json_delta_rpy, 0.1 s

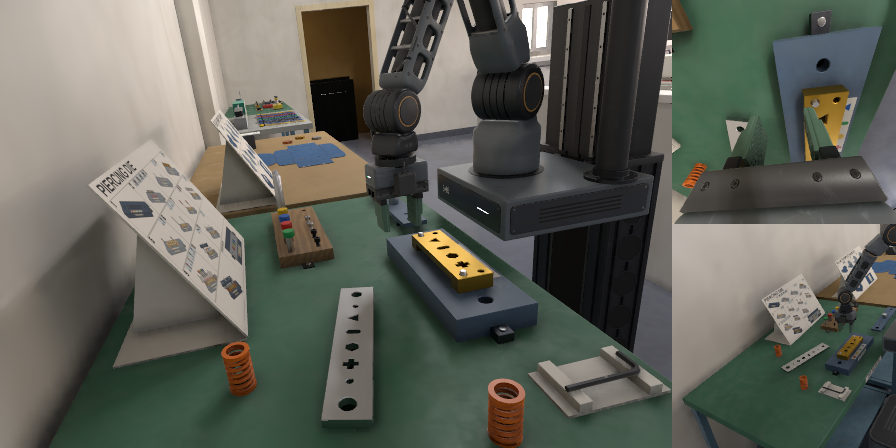R 372 177 101, 0 1 -100, -100 -7 0, 47. Base. Camera 592 870 371, -14 -93 -34, -98 19 -11

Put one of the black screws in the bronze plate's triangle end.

{"arm": {"position": {"x": 14.7, "y": -20.2, "z": 0.2}, "rotation": {"roll": 0.1, "pitch": 0.1, "yaw": 1.5}, "grip": 0.25}}
